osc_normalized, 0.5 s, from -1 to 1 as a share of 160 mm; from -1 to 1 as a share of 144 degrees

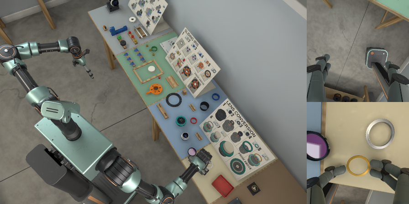R 445 -473 1, 0 0 -100, -7 -100 0, 50, tips 0 -34 131, 12 33 132, -12 33 132. L 394 424 274, 0 0 -100, 0 -100 0, 126, tips 0 75 145, 12 -74 147, -12 -74 147. Base. Camera -10 -474 1535, 36 29 -88, 65 -76 1

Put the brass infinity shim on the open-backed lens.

[0.004, 0.000, -0.003, 0.000, 0.000, 0.000, 0.53, 0.000, 0.051, -0.020, 0.000, -0.027, -0.010, 0.000, -0.030, -0.010, 0.002, -0.002, 0.000, 0.000, 0.000, 0.000, -1.00, 0.000, 0.000, 0.000, 0.000, 0.000, 0.000, 0.000, 0.000, 0.000, 0.000, 0.000, 0.000]
